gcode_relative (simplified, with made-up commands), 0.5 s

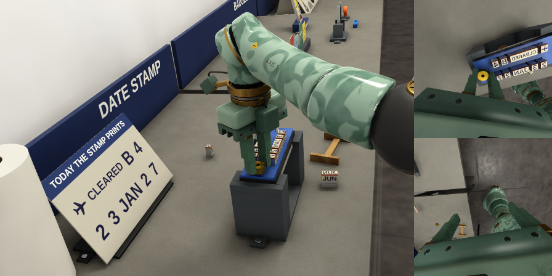R 388 -181 363, 0 -1 -100, -71 -71 1, 110. L 241 531 149, 0 0 -100, 7 -100 0, 23. Base. Camera -256 892 535, 78 -42 -47, -54 -83 -14

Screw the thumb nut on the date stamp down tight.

T2 G91 G1 X0.0 Y0.8 Z-0.2 A0.2 B-0.6 C-64.2 S13.5
